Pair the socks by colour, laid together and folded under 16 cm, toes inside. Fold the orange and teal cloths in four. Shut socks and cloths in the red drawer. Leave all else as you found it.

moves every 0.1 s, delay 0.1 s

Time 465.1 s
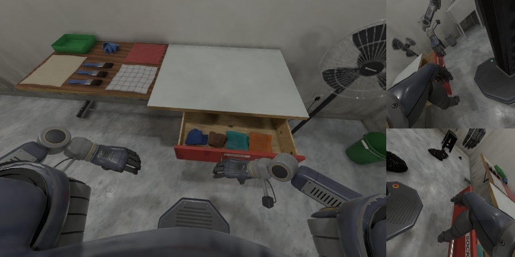C557 R537651285499600500404499529096t515491624i521604625m504604625r487604622l472603603e621585231 L439631286514599499401514508046t515484624i521423625m504423625r487422622l473421610e377563225 E505557

R483502508500518499500t500498500m500501500
R483501508500518499500
R484501508500517500500e480526496
R485502507501515500500e485519500
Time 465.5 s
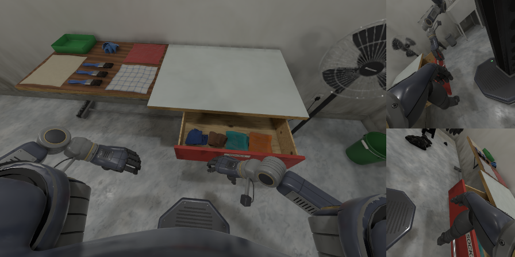C557 R529652288500600500415500553096t515487623i521602625m504606625r487607622l472604602e613598227 L439631286514599499401514508046t515484624i521423625m504423625r487422622l473421610e377563225 E505557

R486504506501514500500e486516501
R486504506502515502500e485515498
R485505505503516502500e485515496
R484506505504515502500e485513498
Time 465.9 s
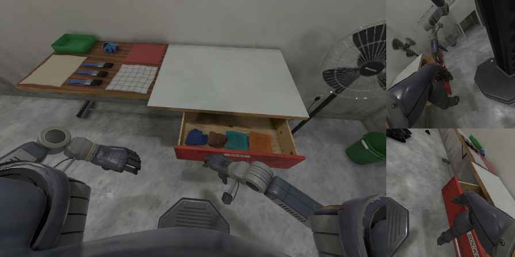C557 R523654291498600502429498571096t515488623i521602625m504606625r487607622l472604602e607605227 L439631286514599499401514508046t515484624i521423625m504423625r487422622l473421610e377563225 E505557

R485506505504515503500e493507510
R486507505505515503500e505499530
R486508505505515503500e509495546
R487508505506514504500e504495550
